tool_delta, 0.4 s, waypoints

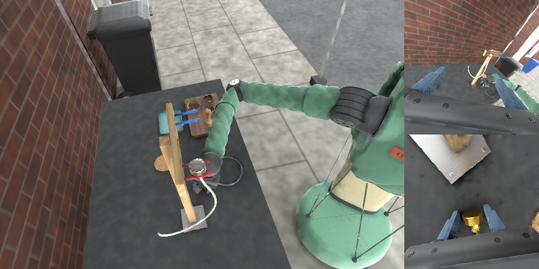R -107 1005 515, -27 96 -1, -94 -26 24, 52. L 272 403 -63, -86 25 45, 42 -16 89, 110. Camera 1787, -8 77 63, 99 10 0

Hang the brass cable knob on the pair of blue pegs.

R500500500500500500460 L500500500500500500500
